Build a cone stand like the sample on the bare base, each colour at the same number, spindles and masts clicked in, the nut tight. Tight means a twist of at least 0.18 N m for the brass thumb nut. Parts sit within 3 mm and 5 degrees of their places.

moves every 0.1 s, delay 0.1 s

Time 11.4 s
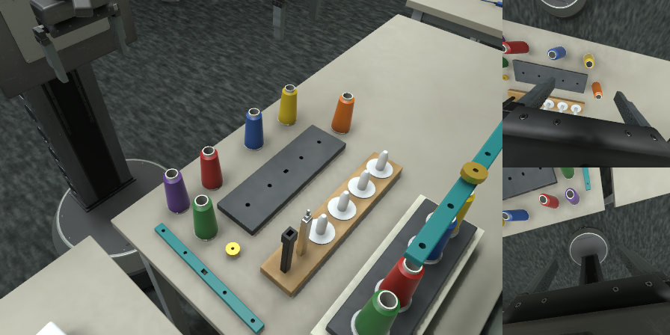C548 R428599399500600500431500427110e382530358 L524609450500600500569500573110e505537508

hold
B505500495
B518500482
B533499466
L503503493 B545498455
R502503493 B551498450
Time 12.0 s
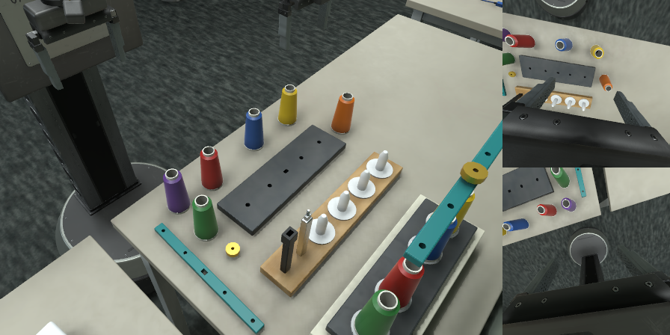C548 R429599389500600499426500432110e381530353 L529608434500600499573501568110e512537496

B549498452
B540498459
B526499473
hold
R499498505 L499498506
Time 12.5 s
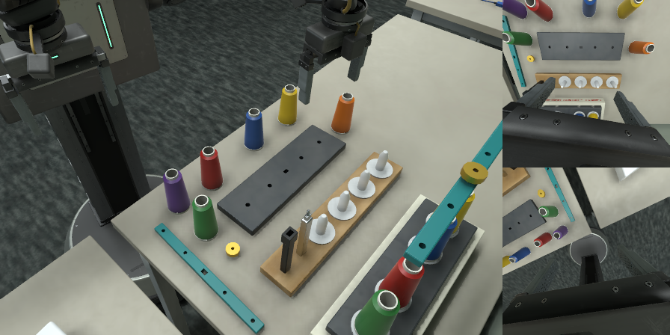C548 R431600364500600501418500443110e376530336 L535609394500600501582500557110e528537456

hold
hold
hold
hold
hold
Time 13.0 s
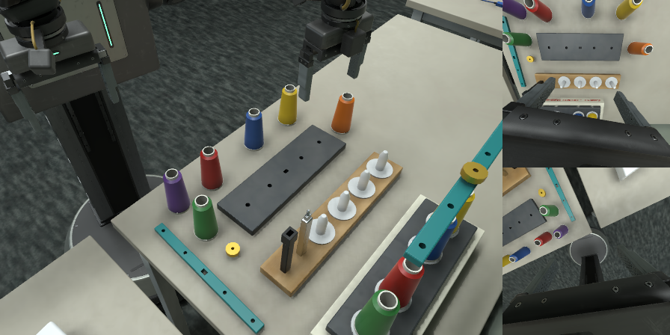C548 R431599365500600500418500443110e377530336 L535609396500600500582500557110e528537457

hold
hold
hold
hold
L502506497500504500460e498499497
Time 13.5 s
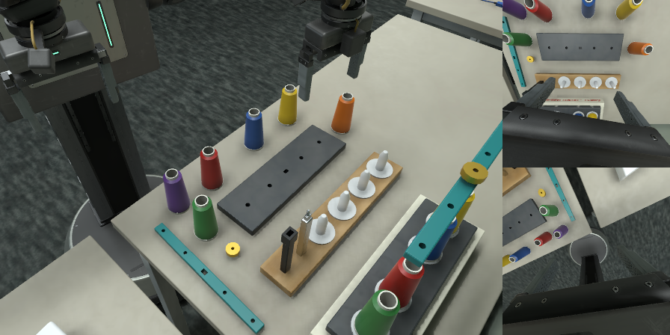C548 R431599366500600500418500443110e377530336 L535609396500600500582500557110e528537457

L504513494500508500460e497498493
L507522489500513500460e497500488
L508527485500517500460e500506484
L510531483500519500460e503512482
L510531482499520500462
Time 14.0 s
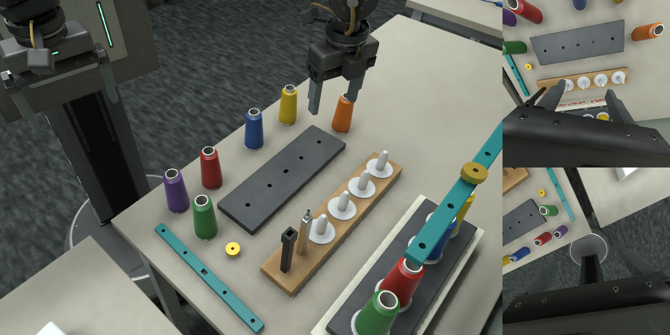C548 R431599366500600500418500443110e377530336 L538618391499600501592500539067e527538452

L510532483499520500500
L510533484500520499500
L510532483500520499500e506525480
L510531483500520500500e506527481
L510532483499520500500e505527481
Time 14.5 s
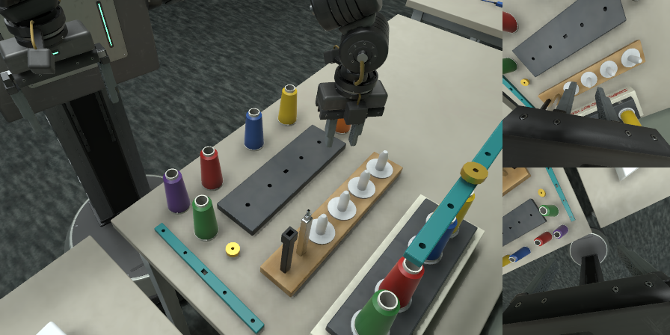C548 R431599366500600500418500443110e377530336 L543635382500600501600500505036e529547442

L510532483499519500500e504527481
L509531484499519500500e503528481
L509529485500518500500e501527482
L507523488500514499500e500521485
L505515491500510499500
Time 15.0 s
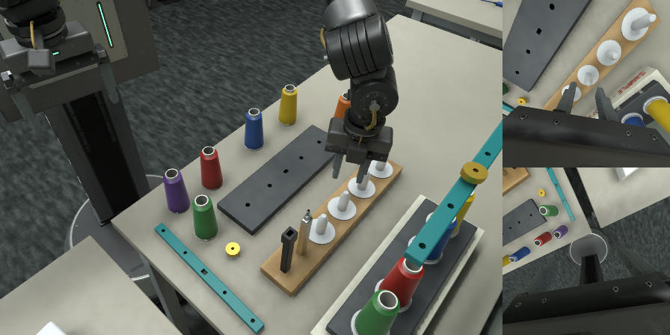C548 R431599366500600500418500443110e377530336 L548651374499600501596501472036e531561432

L502508496
L500502499499502500500
hold
hold
L500500500
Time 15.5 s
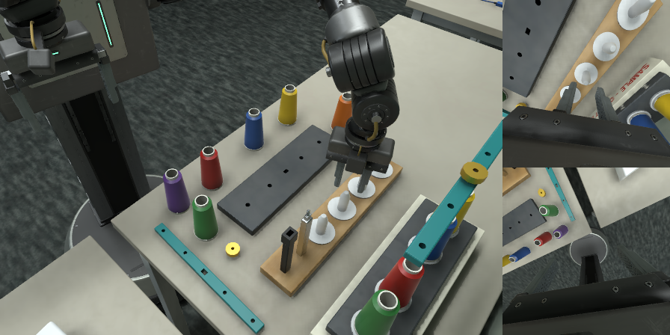C548 R431599366500600500418500443110e377530336 L549653373500600500594500465036e531564429

L500504500
L500512501
L500520502500499499500e505517500
L500526501e505522498
L500525501
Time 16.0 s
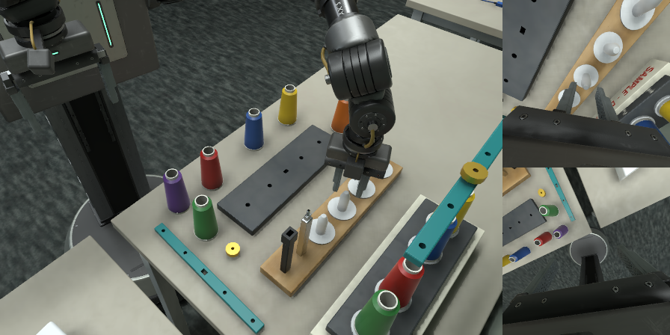C548 R431599366500600500418500443110e377530336 L549659373500600500594500466036e532568429

L500518500500500500500
L500509500
L499504500
hold
hold
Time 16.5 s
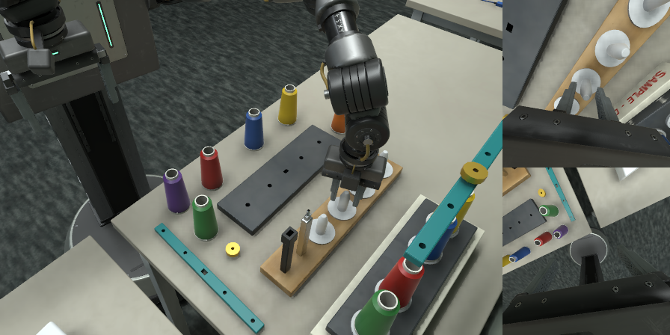C548 R431599366500600500418500443110e377530336 L549666373500600500594500466036e533574428

L500500500500500500473
hold
hold
hold
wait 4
L500490500
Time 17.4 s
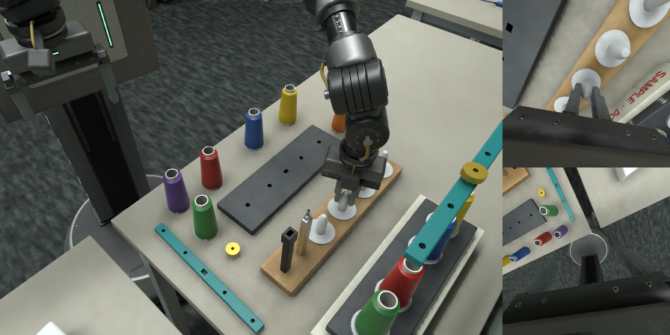C548 R431599366500600500418500443110e377530336 L549666373500600500594500466019e533574428

L500481500
L500476500
L499478503
L498485514500503500500
L497493527500506500500
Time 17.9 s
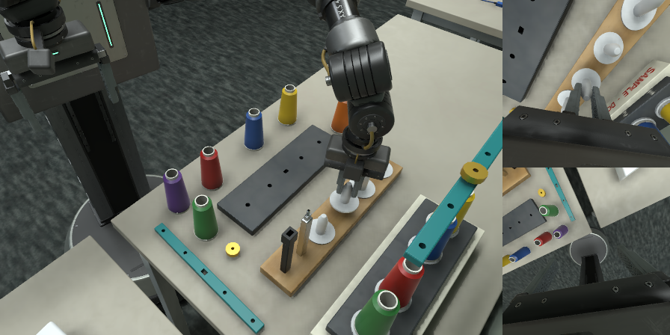C548 R431599366500600500418500443110e377530336 L549658373501600500594499466019e533569430

L496497535500508501500
L496497538500508501500
L495498543501509500500e512491541
L494499548501510500500
L493501552500511500500
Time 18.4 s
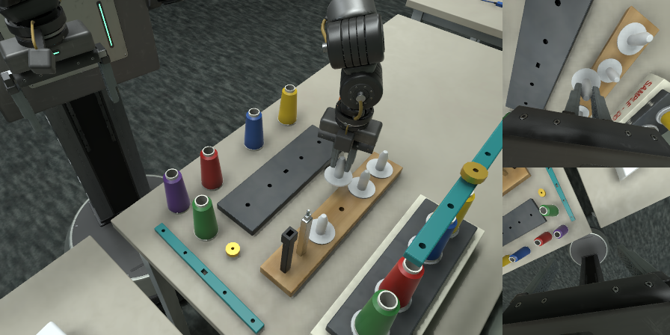C548 R431599366500600500418500443110e377530336 L547656390501600500589499454019e539565447

L494503554500511501500
L494505553500510501500
L494506550501510500500
L495509542501509500500e502507538
L496511532501507500500e501507528
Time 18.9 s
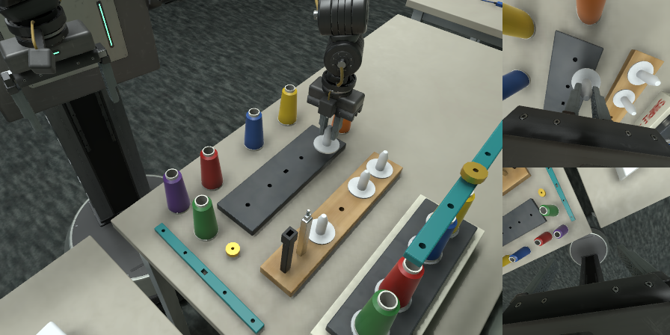C548 R431599366500600500418500443110e377530336 L544657417500600500579499439019e544567474

L497510519501505500500
L499507508
L500504502
hold
hold
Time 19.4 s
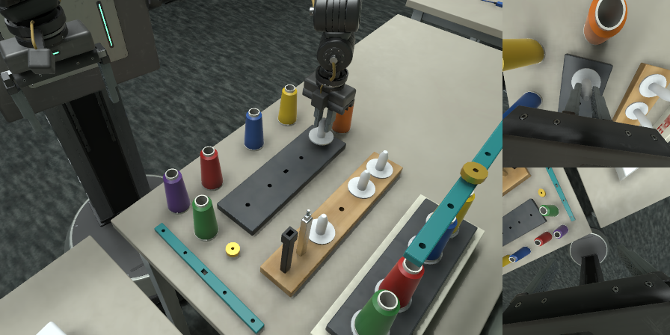C548 R431599366500600500418500443110e377530336 L543662426501600501574500433019e545569481

hold
L499500500
L498502500
L497504500
L498505500
L500505500
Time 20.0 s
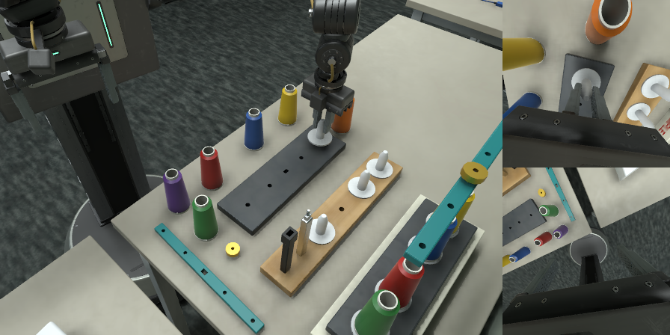C548 R431599366500600500418500443110e377530336 L542663426501600501574500433019e545570481

L500505500
L500506500
L499506500
L500506500
L500506500
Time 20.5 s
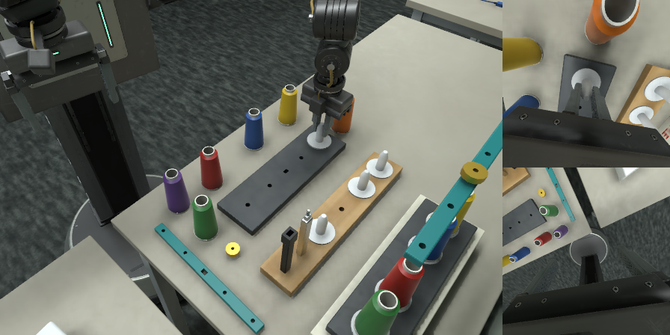C548 R431599366500600500418500443110e377530336 L542666426501600501574500433019e545571481

L500506500
L499507500e502509502
L500500500e500500500
hold
hold
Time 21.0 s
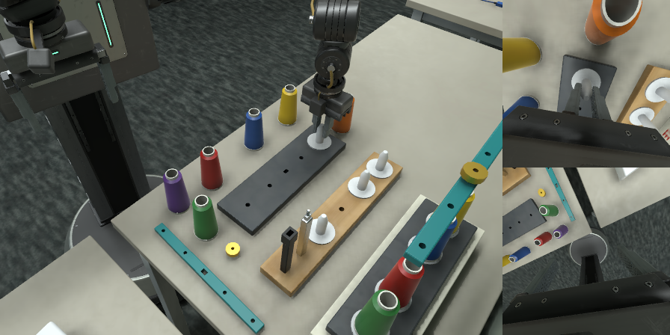C548 R431599366500600500418500443110e377530336 L543666426501600500574500433019e545573481

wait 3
L499499499
hold
hold
L499499499500500500517
L499500499
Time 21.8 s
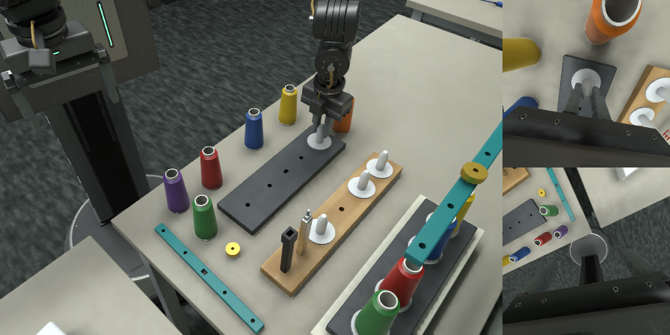C548 R431599366500600500418500443110e377530336 L543666426501600500574500433019e545572481

L499500500
hold
hold
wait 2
L500498500
L500490500
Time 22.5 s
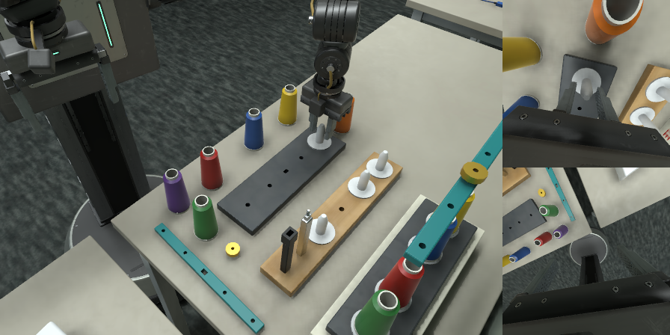C548 R431599366500600500418500443110e377530336 L542666426501600500574500433036e545572481

L500481500
L499472500
L501469497
L508473483500500501500
L517480467
